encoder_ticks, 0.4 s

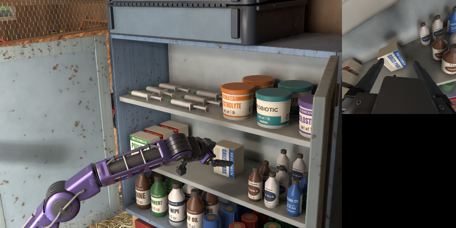R joints 31 35 -4 41 48 53 -17, 722 -289 121, 91 7 -41, -15 -86 -48, 80. Torso joints 109. Camera -307 -1070 671, 68 66 -30, 69 -72 -4
2397,2451,1998,2518,2591,2647,1855,80,109

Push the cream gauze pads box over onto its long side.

2393,2467,2014,2517,2616,2589,1846,80,109
